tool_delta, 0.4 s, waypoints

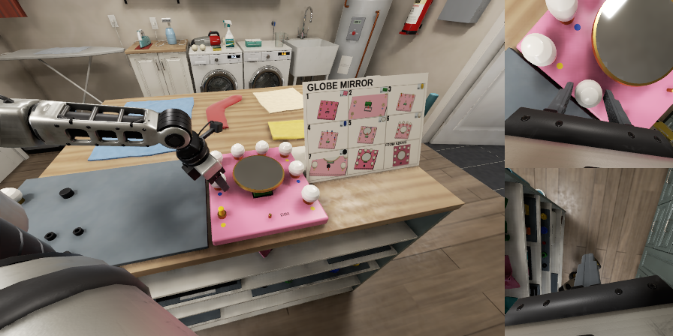R 462 338 -67, 15 98 10, 53 0 -85, 0. L -98 392 370, 25 94 23, 67 0 -74, 57. Base. Head 28 43. Camera 1350, 0 68 73, 100 0 0

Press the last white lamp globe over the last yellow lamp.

R500500500 L504494471500500499500 B500500500
